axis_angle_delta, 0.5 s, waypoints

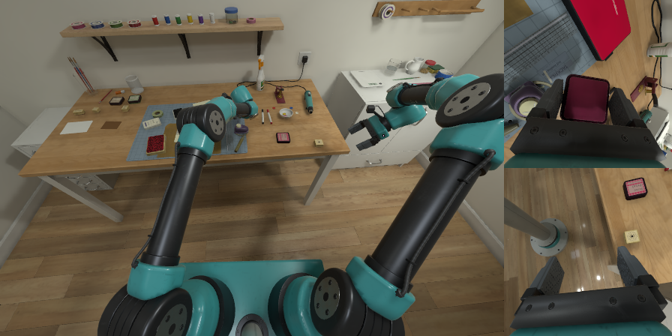R 599 -465 184, 0 71 -70, 100 1 0, 88. L 926 33 101, 60 2 -80, 66 -59 48, 75. Camera 43 -2 742, 59 -1 -81, -2 -100 0

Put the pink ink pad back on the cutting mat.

right position: 0.0 0.0 0.0; rotation: 0.93 0.29 -0.21 0.8
left position: 1.4 1.0 -0.2; rotation: 0.66 -0.13 -0.74 21.3; gripper: 6.0
